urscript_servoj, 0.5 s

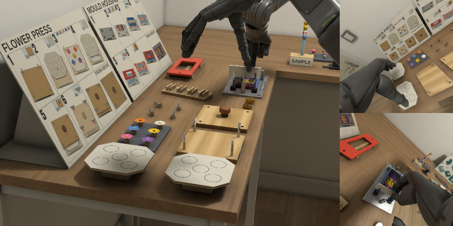R joints 120 31 -110 104 91 -112 157, 480 -211 886, 1 0 -100, 0 -100 0, 0, tips 15 39 124, 25 54 126, 6 55 125, -10 43 56, -22 42 51. L joints 120 64 -75 108 83 -92 42, 499 307 1058, 0 0 -100, -100 0 0, 96, tips 15 12 123, 21 -106 124, 4 -106 125, -13 -107 122, -28 -104 102. Torso joints 176. Base. Camera 333 1354 1340, 23 -90 -37, -97 -25 3
servoj([2.0992, 0.5407, -1.9141, 1.8126, 1.5851, -1.9527, 2.7452]) # right
rq_move(255) # right
set_thumb([0.015, 0.039, 0.124]) # right
set_index([0.025, 0.054, 0.126]) # right
set_middle([0.006, 0.055, 0.125]) # right
set_ring([-0.010, 0.043, 0.056]) # right
set_little([-0.022, 0.042, 0.051]) # right
servoj([2.1012, 1.1215, -1.3176, 1.8763, 1.4496, -1.6012, 0.7374]) # left
rq_move(0) # left
set_thumb([0.015, 0.012, 0.123]) # left
set_index([0.021, -0.106, 0.124]) # left
set_middle([0.004, -0.106, 0.125]) # left
set_ring([-0.013, -0.107, 0.122]) # left
set_little([-0.028, -0.104, 0.102]) # left
set_torso([0.176])
set_base([0.000, 0.000, 0.0000])

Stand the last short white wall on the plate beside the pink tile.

servoj([2.1463, 0.5218, -1.9896, 1.8104, 1.6224, -1.8905, 2.7435]) # right
set_thumb([0.017, 0.057, 0.118]) # right
set_index([0.022, 0.044, 0.122]) # right
set_middle([0.006, 0.048, 0.122]) # right
set_ring([-0.011, 0.042, 0.056]) # right
set_little([-0.021, 0.041, 0.051]) # right
servoj([2.0991, 1.1220, -1.3187, 1.8770, 1.4485, -1.5992, 0.7379]) # left
set_base([0.000, 0.000, -0.0001])
